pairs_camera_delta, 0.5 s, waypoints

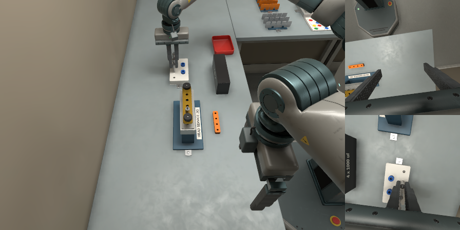R 5 -222 1000, 6 61 79, -100 2 5, 13. L 171 127 500, 6 61 79, -1 80 -61, 128. Base. Camera 729, -5 -61 -79

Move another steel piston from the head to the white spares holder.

R: position x=+0 y=+1 z=+1 rotation rx=+0.1 ry=+0.0 rz=+0.1 grip=+15 | L: position x=+0 y=+0 z=+0 rotation rx=+0.0 ry=-0.1 rz=+0.0 | base forward=+0 left=+0 turn_left=+0.0
